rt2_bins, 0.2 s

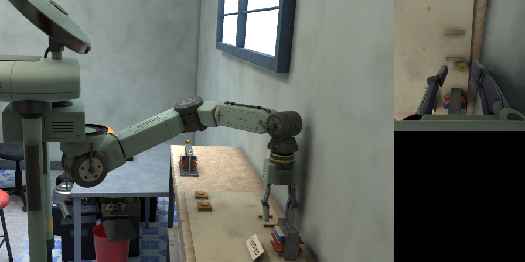R 720 -261 54, 3 -1 -100, 99 -17 3, 52. Base. Camera 201 -1258 531, 27 94 -23, 96 -26 5

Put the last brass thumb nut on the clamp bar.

0 128 125 122 128 128 128 145 128 128 128
